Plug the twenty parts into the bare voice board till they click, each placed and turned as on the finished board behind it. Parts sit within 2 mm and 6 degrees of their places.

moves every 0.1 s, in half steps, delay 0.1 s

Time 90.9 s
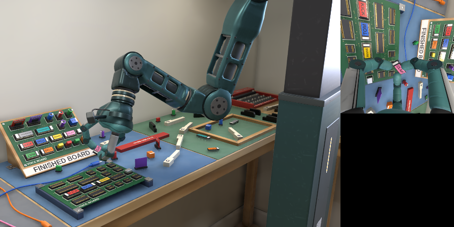C517 R461602489464593512479480596022t500479636i516509636m485509636e535573519

R551530465469568453500
R544532476475558459500
R534530485481544467500
R521526492489526481500
R510522497494512492500
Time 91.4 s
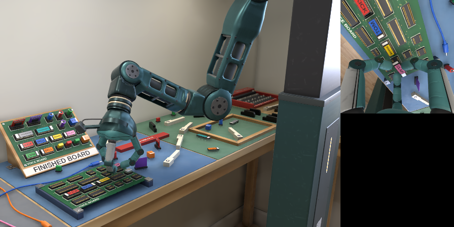C517 R472610482498600501520499598022t500479636i516509636m485509636e535573520

R504514499498504497500
R501508502
hold
hold
hold
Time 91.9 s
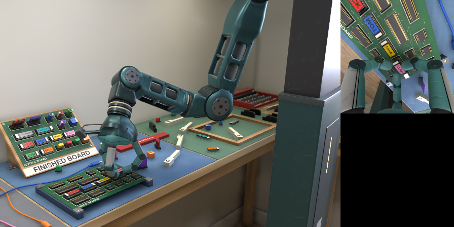C517 R473612482500600500523500597022t500479636i516509636m485509636e537573520

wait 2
R497502500496504501500
R497506500493508500500
R500510503494508499500
R504508502
R503506500
R500504500
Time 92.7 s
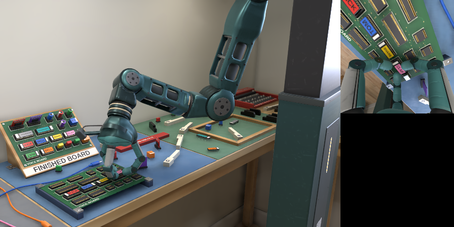C517 R473614482500600496527504596022t500479636i516509636m485509636e538574521

hold
hold
hold
Rt500499500i498499498m501500499
Ri500500499m499501500
Rt500498501i503502500m496502501
